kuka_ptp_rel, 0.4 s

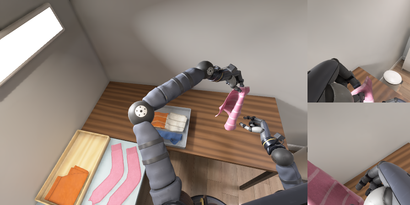R joints 10 17 -20 128 8 -55 92, 544 -71 216, 49 81 -31, 85 -52 0, 17, tips 15 24 124, 15 69 125, 7 43 74, -10 40 66, -22 39 59. L joints 119 32 -108 81 141 -43 15, 586 -1 410, -26 -56 -78, -85 52 -9, 0, tips 13 -44 122, 17 -53 124, 6 -45 63, -10 -43 56, -22 -42 51. Torso joints 670. Base. Camera 54 213 972, 58 24 -78, 21 -97 -14

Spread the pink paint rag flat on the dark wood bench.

R: PTP_REL {A1 1.51, A2 5.95, A3 0.04, A4 -2.80, A5 11.12, A6 5.94, A7 -2.95}
R: GRIP(16.8)
L: PTP_REL {A1 -3.97, A2 -0.04, A3 5.43, A4 -2.56, A5 -1.01, A6 -4.95, A7 -3.54}
SET_torso({t1 1.1})
